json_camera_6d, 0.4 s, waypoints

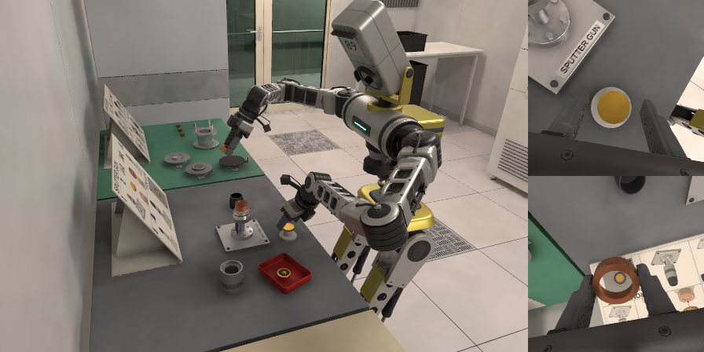R -128 -92 1396, -51 84 21, 29 39 -87, 47. L 76 143 1255, -35 58 73, 75 -30 59, 58. Base. Camera 740, 0 -90 -45
{"right": {"position": [-0.128, -0.092, 1.396], "rotation": [0.810, 0.383, 0.443, 0.292, 0.392, -0.873], "gripper": 0.047}, "left": {"position": [0.076, 0.143, 1.255], "rotation": [-0.563, -0.757, 0.332, 0.748, -0.296, 0.594], "gripper": 0.058}, "base": [0.000, 0.000, 0.000]}

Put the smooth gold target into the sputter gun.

{"right": {"position": [-0.127, -0.093, 1.396], "rotation": [0.810, 0.384, 0.443, 0.292, 0.392, -0.873], "gripper": 0.037}, "left": {"position": [0.076, 0.149, 1.258], "rotation": [-0.564, -0.757, 0.330, 0.747, -0.297, 0.595], "gripper": 0.058}, "base": [0.000, 0.000, 0.000]}
